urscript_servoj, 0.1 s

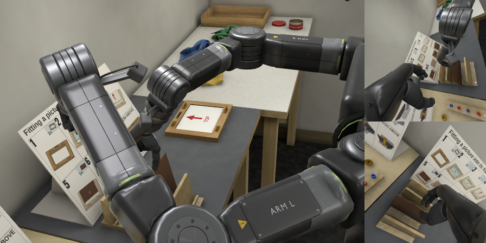R joints 94 -2 -88 76 68 -84 73, 487 122 158, -20 -2 -98, 97 10 -20, 15, tips 15 32 124, 23 62 125, 6 63 125, -10 40 66, -21 39 60. L joints 93 57 -60 89 101 -86 -14, 495 282 323, 0 0 -100, -66 75 0, 59, tips 15 -10 125, 24 -84 126, 7 -84 126, -10 -41 66, -21 -39 59. Torso joints 324. Base. Camera 40 801 754, 39 -77 -51, -90 -42 -6
servoj([1.6373, -0.0296, -1.5428, 1.3328, 1.1886, -1.4723, 1.2769]) # right
rq_move(214) # right
set_thumb([0.015, 0.032, 0.124]) # right
set_index([0.023, 0.062, 0.125]) # right
set_middle([0.006, 0.063, 0.125]) # right
set_ring([-0.010, 0.040, 0.066]) # right
set_little([-0.021, 0.039, 0.060]) # right
servoj([1.6229, 0.9976, -1.0440, 1.5528, 1.7559, -1.4990, -0.2476]) # left
rq_move(97) # left
set_thumb([0.015, -0.010, 0.125]) # left
set_index([0.024, -0.084, 0.126]) # left
set_middle([0.007, -0.084, 0.126]) # left
set_ring([-0.010, -0.041, 0.066]) # left
set_little([-0.021, -0.039, 0.059]) # left
set_torso([0.324])
set_base([0.000, 0.000, 0.0000])

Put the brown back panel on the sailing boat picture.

servoj([1.6089, -0.0218, -1.5606, 1.3562, 1.1628, -1.4574, 1.3003]) # right
rq_move(234) # right
set_thumb([0.015, 0.039, 0.122]) # right
set_index([0.023, 0.058, 0.124]) # right
set_middle([0.006, 0.059, 0.124]) # right
set_ring([-0.010, 0.040, 0.065]) # right
set_little([-0.021, 0.039, 0.059]) # right
rq_move(96) # left
set_index([0.024, -0.083, 0.126]) # left
set_little([-0.022, -0.039, 0.059]) # left
set_base([0.000, 0.000, -0.0001])
